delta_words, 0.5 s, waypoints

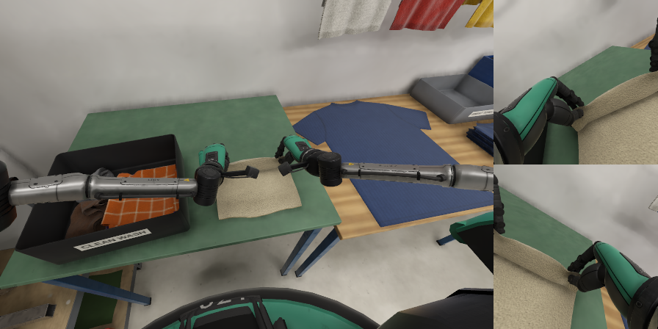R 115 489 442, -25 90 35, -17 -40 90, 4, tips 15 33 125, 24 50 126, 6 54 127, -11 43 56, -22 42 51. L -68 486 409, 10 90 42, 18 40 -90, 1, tips 15 -35 125, 24 -50 126, 5 -52 126, -11 -43 56, -22 -42 51. Base. Head -11 49. Camera 1411, 0 77 64, 100 -1 0

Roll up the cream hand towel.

R right 5 down 8 near 24 tipaway 9 tipleft 2 close 4t502519494i497490496m500490496r500500500l500500500 L right 5 down 9 near 24 tipaway 9 tipleft 2 close 1t502481493i497510496m500509495r500500500l500500500 B500500500
